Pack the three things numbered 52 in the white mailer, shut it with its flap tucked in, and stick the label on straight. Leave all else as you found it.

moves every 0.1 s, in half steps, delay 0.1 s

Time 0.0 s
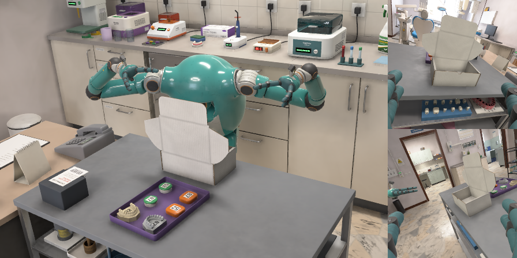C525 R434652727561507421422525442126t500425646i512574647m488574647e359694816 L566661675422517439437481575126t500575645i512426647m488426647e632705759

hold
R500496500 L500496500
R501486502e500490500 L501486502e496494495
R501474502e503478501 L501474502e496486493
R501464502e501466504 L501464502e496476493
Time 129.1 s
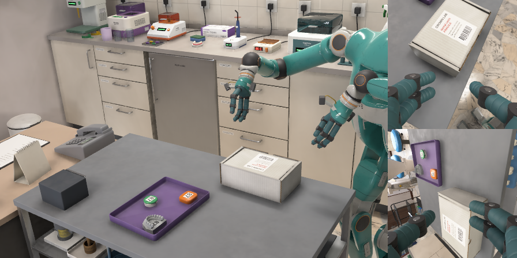C525 R528665645466564431536577553045t500468646i512530647m488530647e586657743 L591667585447583515518494598045t500532645i512470647m488469647e672621520

done
